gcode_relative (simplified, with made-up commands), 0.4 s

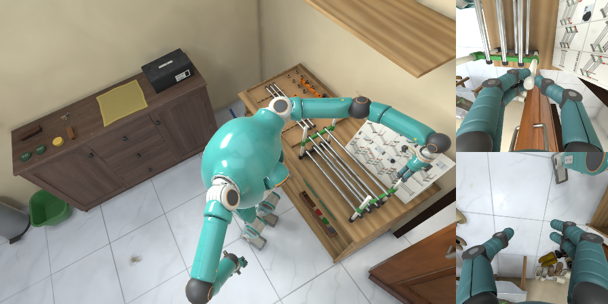R 124 -393 636, -1 2 -100, 34 94 2, 59, tips 0 -39 145, 12 37 146, -12 37 146. L 615 260 1016, -4 -7 -100, 51 86 -8, 5, tips 0 11 145, 12 -10 146, -12 -11 146. Base. Camera 383 -496 2115, -39 39 -84, 84 53 -14

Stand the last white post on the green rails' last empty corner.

T1 G91 G1 X0.0 Y0.0 Z0.0 A0.0 B0.0 C0.0 S59.7
T2 G91 G1 X0.2 Y0.0 Z-5.0 A0.0 B0.0 C0.0 S3.8
T2 M100 (thumb) 0.0 12.0 4.8
T2 M100 (index) 0.0 -9.4 3.3
T2 M100 (middle) 0.0 -9.5 3.6
